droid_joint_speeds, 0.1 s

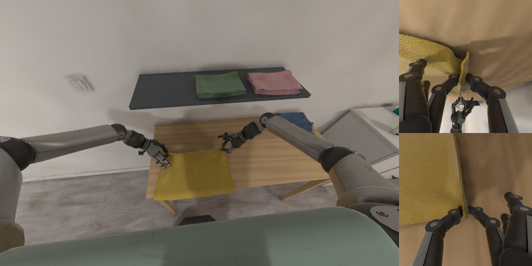R joints 43 46 -58 79 -62 0 109, 547 -205 49, 9 53 -85, 100 -6 7, 0, tips 0 -8 145, 23 78 145, 0 7 148, -23 78 145. L joints 74 44 -110 86 -33 13 -47, 543 148 53, 6 -54 -84, 100 3 5, 0, tips 0 7 144, 23 -78 145, 0 -6 148, -23 -78 145. Torso joints 825. Base. Head -6 52. Camera 130 -8 765, 61 -6 -79, -10 -99 0

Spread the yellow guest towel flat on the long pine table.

[0.08, -0.16, -0.05, -0.33, 0.06, 0.00, -0.17, 1.00, 0.000, 0.000, 0.000, 0.000, 0.000, 0.000, 0.000, 0.000, 0.000, 0.000, 0.000, 0.000, -0.06, -0.17, 0.02, -0.35, 0.04, 0.13, -0.05, 1.00, 0.000, 0.000, 0.000, 0.000, 0.000, 0.000, 0.000, 0.000, 0.000, 0.000, 0.000, 0.000, 0.000, 0.000, 0.000, 0.00, 0.00, 0.00]
